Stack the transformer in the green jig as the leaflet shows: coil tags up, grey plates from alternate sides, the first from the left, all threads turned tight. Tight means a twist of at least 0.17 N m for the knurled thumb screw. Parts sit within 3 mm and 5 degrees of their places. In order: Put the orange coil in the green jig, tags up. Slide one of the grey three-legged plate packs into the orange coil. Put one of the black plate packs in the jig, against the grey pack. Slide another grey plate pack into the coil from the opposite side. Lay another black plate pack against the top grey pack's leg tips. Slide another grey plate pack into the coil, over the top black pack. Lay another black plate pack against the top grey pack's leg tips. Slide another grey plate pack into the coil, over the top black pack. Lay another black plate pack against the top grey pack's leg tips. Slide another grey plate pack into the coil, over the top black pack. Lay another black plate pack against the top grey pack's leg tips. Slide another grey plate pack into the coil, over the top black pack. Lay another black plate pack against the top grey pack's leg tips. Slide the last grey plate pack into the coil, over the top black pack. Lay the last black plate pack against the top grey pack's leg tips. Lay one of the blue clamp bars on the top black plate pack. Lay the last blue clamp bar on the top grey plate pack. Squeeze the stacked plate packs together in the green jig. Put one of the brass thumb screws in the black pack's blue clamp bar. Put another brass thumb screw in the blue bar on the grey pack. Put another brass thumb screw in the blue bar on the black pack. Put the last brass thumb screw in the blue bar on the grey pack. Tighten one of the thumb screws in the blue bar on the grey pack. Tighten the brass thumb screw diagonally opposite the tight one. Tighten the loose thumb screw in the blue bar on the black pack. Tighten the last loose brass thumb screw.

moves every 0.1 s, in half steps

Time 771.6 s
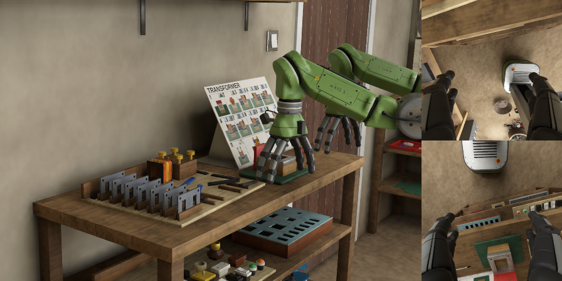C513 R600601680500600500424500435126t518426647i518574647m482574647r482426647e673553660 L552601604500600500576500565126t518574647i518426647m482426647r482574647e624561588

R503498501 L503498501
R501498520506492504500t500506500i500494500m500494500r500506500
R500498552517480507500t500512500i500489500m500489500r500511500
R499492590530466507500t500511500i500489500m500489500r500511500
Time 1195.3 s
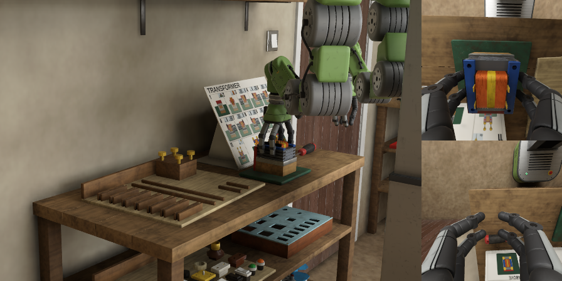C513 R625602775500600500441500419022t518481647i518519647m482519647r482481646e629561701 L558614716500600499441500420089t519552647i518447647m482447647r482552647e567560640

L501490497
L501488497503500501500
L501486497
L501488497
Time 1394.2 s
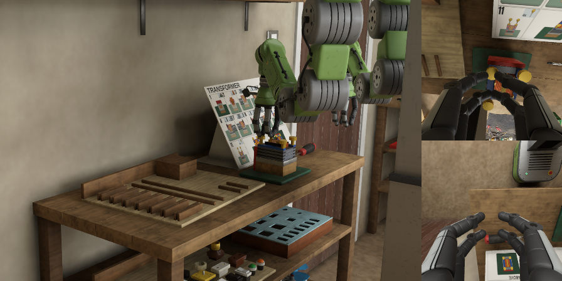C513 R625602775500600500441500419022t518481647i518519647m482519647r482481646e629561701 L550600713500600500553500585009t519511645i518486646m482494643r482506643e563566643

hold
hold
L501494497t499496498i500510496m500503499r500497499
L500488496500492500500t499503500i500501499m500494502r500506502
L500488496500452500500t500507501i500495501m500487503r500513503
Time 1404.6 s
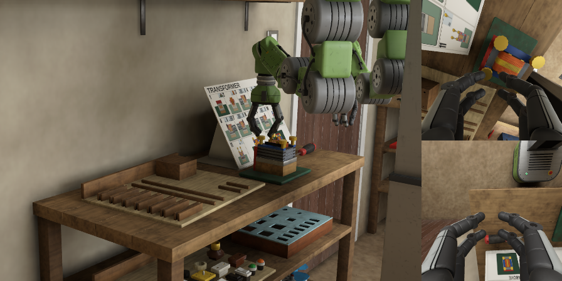C513 R625602775500600500441500419022t518481647i518519647m482519647r482481646e629562701 L548599712501600500599499489023t518519646i518481647m482481647r482519647e564545637

L501500497498394501500
L501506497498436501500
L501512497501478502500
hold
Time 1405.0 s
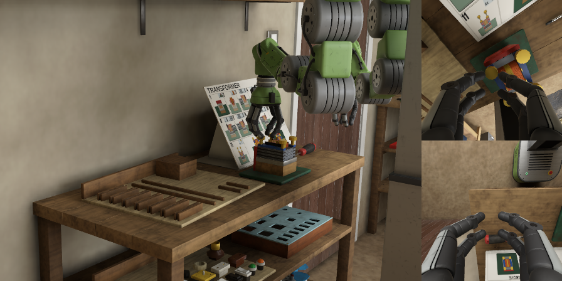C513 R625602775500600500441500419022t518481647i518519647m482519647r482481646e629561701 L548600712501600499592500539023t518519646i518481647m482481647r482519647e564545637

hold
hold
hold
Lt500495500i500506500m500506500r500494500
hold
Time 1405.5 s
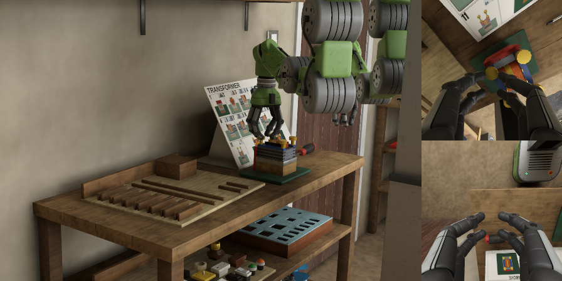C513 R625602775500600500441500419022t518481647i518519647m482519647r482481646e629561701 L548601712500600500592500539021t518518646i518482647m482482647r482518647e564545636

Lt500495500i500506500m500506500r500494500
Lt500499499i500504498m500503498r500497498
Lt500496498i500510496m500507497r500493497
Lt500494498i500511496m500508497r500492497
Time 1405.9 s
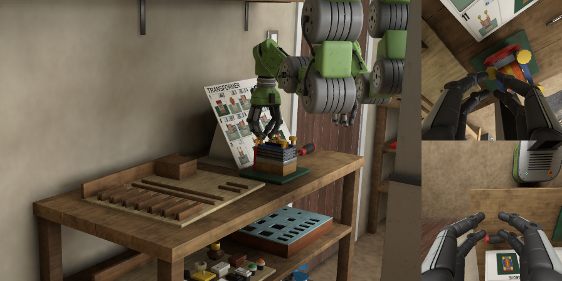C513 R625602775500600500441500419022t518481647i518519647m482519647r482481646e629561701 L547601712500600500592500539010t518512645i518486646m482490645r482510645e564545636

L498502496499524498500t500494498i500511496m500508497r500492497
L491500496499566498500t500495499i500512496m500506498r500494498
L487502496500596500500t500494498i500513495m500506498r500494498
L486502498502604499500t500493497i500514494m500507497r500493497
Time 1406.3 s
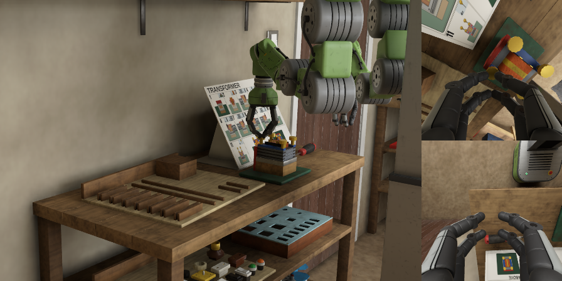C513 R625602775500600500441500419022t518481647i518519647m482519647r482481646e629561701 L545600711500600500599500487009t519512646i518487646m482494644r482506644e563547637

L487502502499606498500t500492496i500515493m500508496r500492496
L488502504500606500500i500516493
L490502507500606500500i500516494
L493500508500606500500
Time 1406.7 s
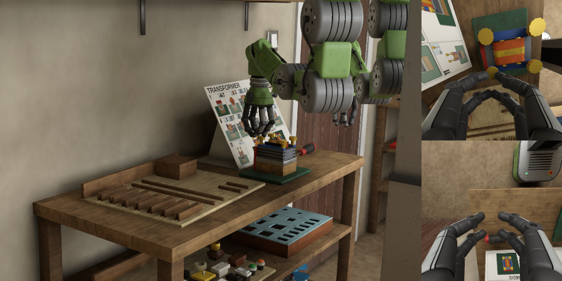C513 R625602775500600500441500419022t518481647i518519647m482519647r482481646e629562701 L542601713500600500560500420009t519512645i518487646m482494644r482506644e561550639

L496500509500608500500
L498502510500608500500t500491496i500517493m500509496r500491496
L501502511498606501500
L504502512498606501500
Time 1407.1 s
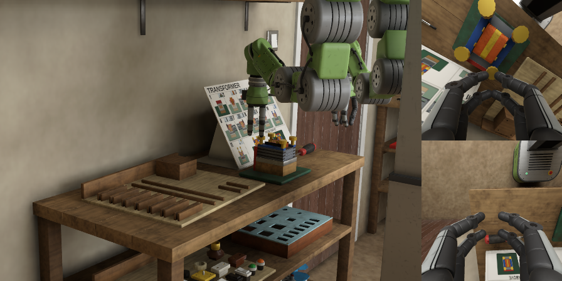C513 R625602775500600500441500419022t518481647i518519647m482519647r482481646e629561701 L541600717499600500484500401009t519512645i518487646m482494644r482506644e561552642

L507502510500606500500
L509502509500606500500
L512502505498606501500
L513502504498606501500
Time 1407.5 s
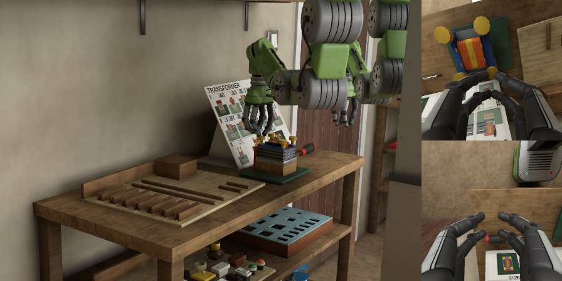C513 R625602775500600500441500419022t518481647i518519647m482519647r482481646e629561701 L543600720499600500418500443009t518512645i518487646m482494644r482506644e561555646

L514502502500606500500
L515502499500606500500
L515502494500608500500
L514502493500608500500
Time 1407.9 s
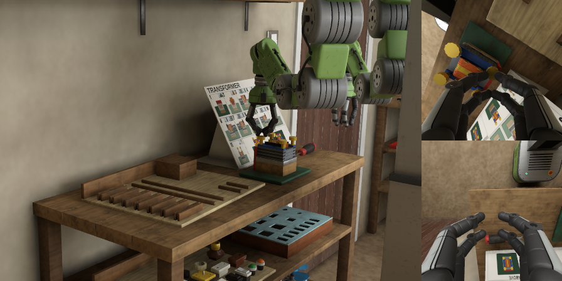C513 R625602775500600500441500419022t518481647i518519647m482519647r482481646e629561701 L547601720500600501402500520009t519512645i518487646m482494644r482506644e562558647

L513502491498606501500
L511500487498604501500
L511500486500604500500
L507500483502606499500e505508488
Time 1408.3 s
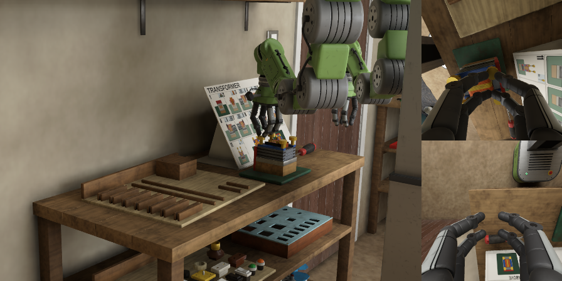C513 R625602775500600500441500419022t518481647i518519647m482519647r482481646e629561701 L550601718500600500446500584009t519512645i518487646m482494644r482506644e563561646

L504500482502606499500
L502500481501606502500
L500500482501606502500
L496500484500606500500
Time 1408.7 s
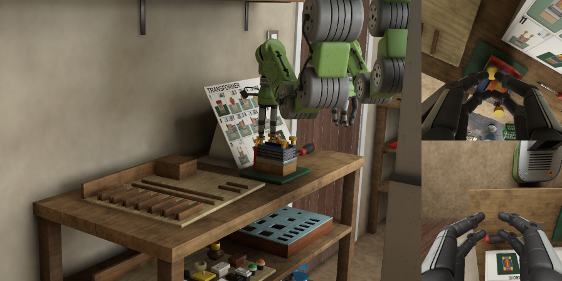C513 R625602775500600500441500419022t518481647i518519647m482519647r482481646e629561701 L550601715500600500514500599009t519512645i518487646m482494644r482506644e564564643

L495500487500582500500
L499500494500538500500
hold
hold
L501494497i500516493m500508496r500492496
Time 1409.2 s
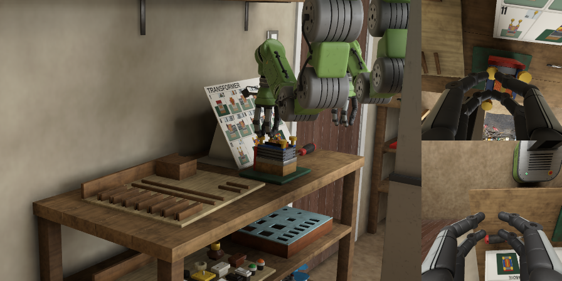C513 R625602775500600500441500419022t518481647i518519647m482519647r482481646e629561701 L550601713500600500549500587009t519512645i518487646m482494644r482506644e563565643

L499488498500494500500t500495498i500511495m500503498r500497498
L501488506500464500500t500502499i500501498m500494501r500506501
L503490514503430501500t500509502i500494500m500487503r500513503
L501498515501416502500i500487503m500488503
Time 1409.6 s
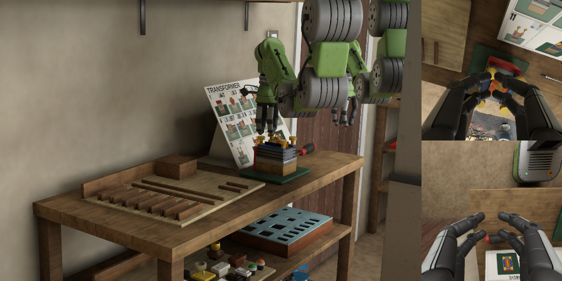C513 R625602775500600500441500419022t518481647i518519647m482519647r482481646e629561701 L550599715500600500523500597008t519514645i518489644m482489645r482511645e563562644

L500498513500414500500
L499498507502414499500r500504501
L498500501503420501500
L501508497500452500500r500501500
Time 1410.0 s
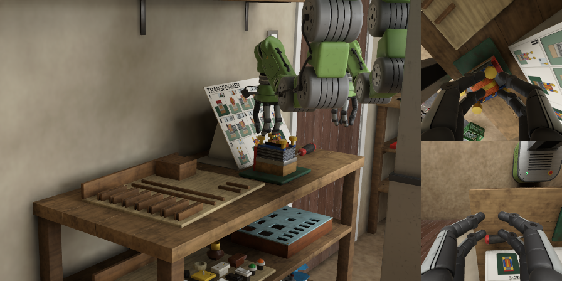C513 R625602775500600500441500419022t518481647i518519647m482519647r482481646e629561701 L549599718500600501460499591023t519519647i518481646m482481647r482519647e563559645

L503512496500484500500
L501508497
hold
hold
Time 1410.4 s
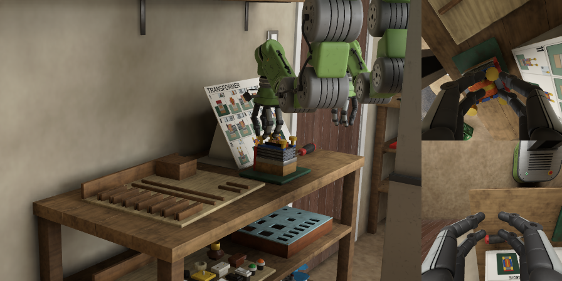C513 R625602775500600500441500419022t518481647i518519647m482519647r482481646e629561701 L550601718500600500453500588023t519519647i518481646m482481647r482519647e563559644

hold
Lt500494500i500505500m500505500r500495500
hold
Lt500499499i500505500m500505500r500495500
Lt500496498i500503499m500502499r500498499
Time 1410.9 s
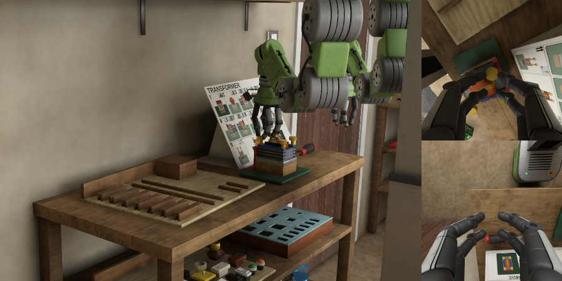C513 R625602775500600500441500419022t518481647i518519647m482519647r482481646e629561701 L550601718500600500453500588019t519517647i518483647m482486647r482515647e563559644

Lt500491497i500509497m500507497r500493497
hold
L501500493500522500500i500508497
L503502487500562500500t500495499i500508498m500504499r500496499
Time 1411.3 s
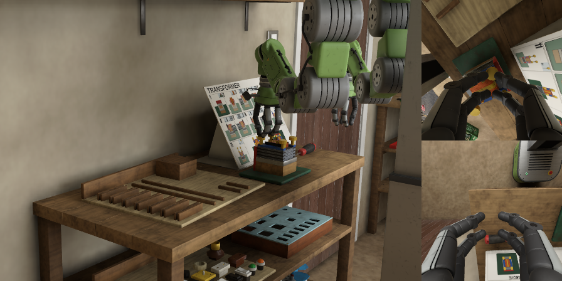C513 R625602775500600500441500419022t518481647i518519647m482519647r482481646e629561701 L550601717500600501465499594010t519511646i518486646m482492644r482509644e564560644

L503502483500590500500t500494498i500509497m500504499r500496499
L502502481499600498500i500511496m500505498r500495498
L497502481499602498500t500493497i500512495m500505498r500495498
L495502482500600500500t500492496i500513494m500506497r500494497
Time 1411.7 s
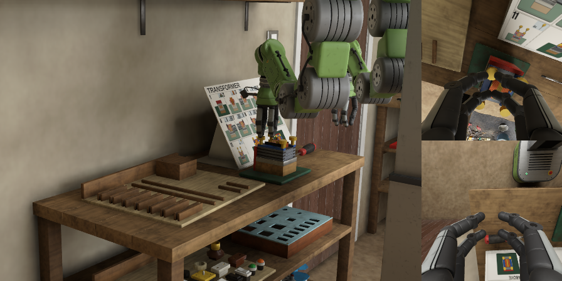C513 R625602775500600500441500419022t518481647i518519647m482519647r482481646e629561701 L550601714500600501538499592009t519511646i518486646m482494643r482507643e564563642

L495502487500578500500
L498502492500538500500
Lt499491496i500515494m500507497r500493497
hold
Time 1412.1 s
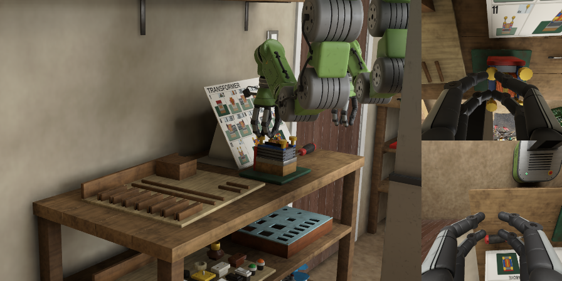C513 R625602775500600500441500419022t518481647i518519647m482519647r482481646e629561701 L549601713500600501560499580009t519511646i518486646m482494643r482506643e563565642

hold
L501494497t500492497i500513495m500505498r500495498
L500486496500492500500t500498499i500506498m500498501r500502501
L500486496500454500500t500505500i500497500m500489503r500510503
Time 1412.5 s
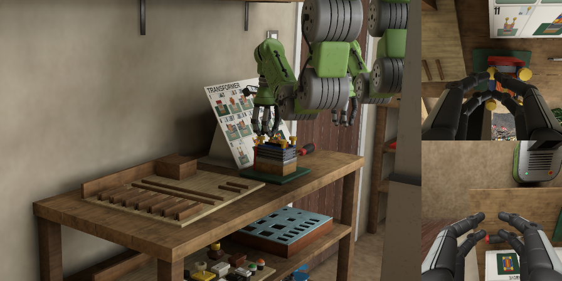C513 R625602775500600500441500419022t518481647i518519647m482519647r482481646e629561701 L549599713500600501555499584003t518510645i518491644m482493644r482508644e563564641

L500490496498414501500t500509501i500491502m500487503r500513503
L499498494498394501500r500510502
L498498496501392502500i500495501
L496500497501390502500
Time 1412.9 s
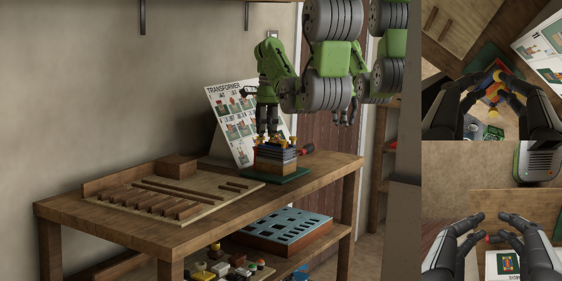C513 R625602775500600500441500419022t518481647i518519647m482519647r482481646e629561701 L549599713500600500489500599022t518519646i518481647m482482646r482519646e564559640

L498500496501390502500
L499498494501392502500
L500498496502392499500
L498498496502392499500
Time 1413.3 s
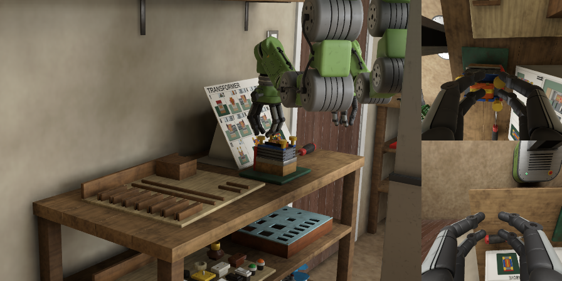C513 R625602775500600500441500419022t518481647i518519647m482519647r482481646e629561701 L548599712499600500413500549023t518519647i518481647m482481646r482519646e564555639

L497498495501392502500
L497498495501392502500
L498500496500392500500
L498500496502392499500
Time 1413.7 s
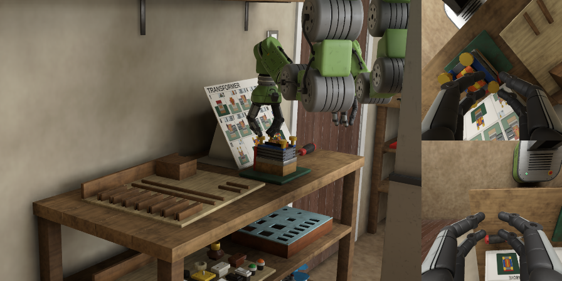C513 R625602775500600500441500419022t518481647i518519647m482519647r482481646e629561701 L548599712499600499405499469023t518519647i518481647m482481646r482519646e564550638

L498498496503392501500
L497498495501390502500
L498498496500390500500
L498498496502392499500e498488501
